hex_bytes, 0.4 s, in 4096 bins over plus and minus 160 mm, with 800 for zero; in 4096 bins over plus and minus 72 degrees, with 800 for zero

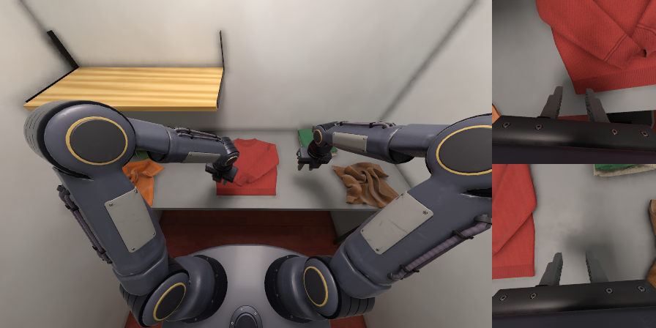R 251 556 414, 0 98 17, 100 0 -1, 36. L -110 582 369, -21 96 16, 91 25 -32, 36. Base. Head 0 52. Camera 1469, 0 79 61, 100 0 0

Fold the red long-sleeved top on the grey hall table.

800800800800800800AB474C6E48A36FE78B69AAC5800800800800800
